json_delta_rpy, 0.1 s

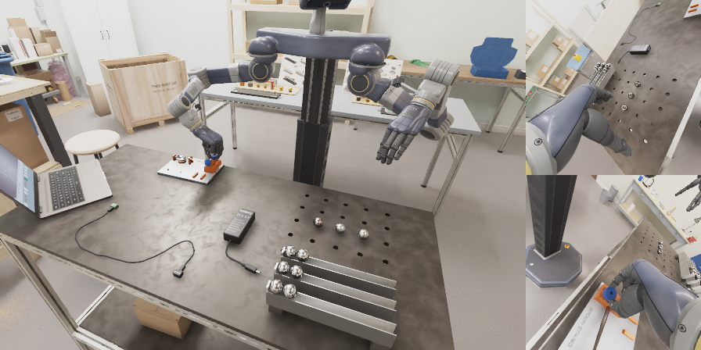R 381 -289 62, 0 0 -100, -21 98 0, 7, tips 5 31 123, 17 61 125, 6 44 64, -10 41 57, -21 41 52. L 402 358 242, 0 0 -100, -87 49 0, 96, tips 15 12 123, 21 -106 124, 4 -106 125, -13 -107 122, -28 -104 102. Base. Camera 1225 306 645, -76 -34 -56, -41 91 1

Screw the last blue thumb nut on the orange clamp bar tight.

{"right": {"rotation": {"roll": -0.2, "pitch": 0.0, "yaw": -0.3}, "grip": 0.00, "thumb": {"thumb_x": 1.0, "thumb_y": 0.2, "thumb_z": -0.3}}}
